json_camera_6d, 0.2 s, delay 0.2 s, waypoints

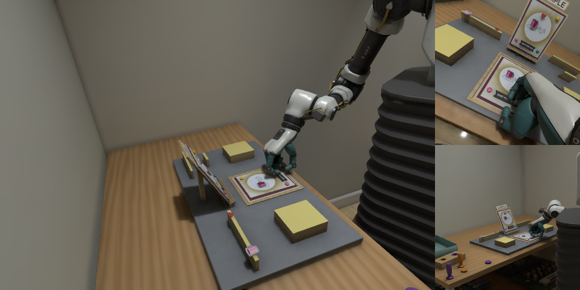R 199 88 786, 20 95 25, -94 26 -23, 6, tips 17 32 106, 18 63 108, 6 43 74, -10 40 66, -21 39 59. Base. Camera 484, -9 -88 -46
{"arm": {"position": [0.199, 0.088, 0.786], "rotation": [0.286, 0.190, -0.939, -0.937, 0.261, -0.233], "gripper": 0.006, "thumb": [0.017, 0.032, 0.106], "index": [0.018, 0.063, 0.108], "middle": [0.006, 0.043, 0.074], "ring": [-0.010, 0.040, 0.066], "little": [-0.021, 0.039, 0.059]}, "base": [0.000, 0.000, 0.000]}

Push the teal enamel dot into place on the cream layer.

{"arm": {"position": [0.171, 0.076, 0.813], "rotation": [0.299, 0.212, -0.930, -0.941, 0.226, -0.251], "gripper": 0.005, "thumb": [0.018, 0.032, 0.106], "index": [0.018, 0.062, 0.108], "middle": [0.006, 0.043, 0.073], "ring": [-0.010, 0.040, 0.066], "little": [-0.022, 0.039, 0.059]}, "base": [0.000, 0.000, 0.000]}
